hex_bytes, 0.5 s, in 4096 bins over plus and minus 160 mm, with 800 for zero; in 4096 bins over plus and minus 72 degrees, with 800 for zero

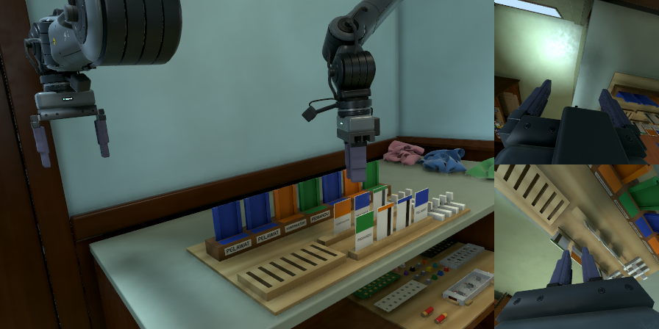R 208 186 713, 0 100 0, 0 0 100, 22. L -340 90 677, 0 100 0, 82 0 57, 94. Base. Camera 349, -2 20 98, 100 9 0

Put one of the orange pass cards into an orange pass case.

57979AADA7FA800487C48800800800800800800000800800800
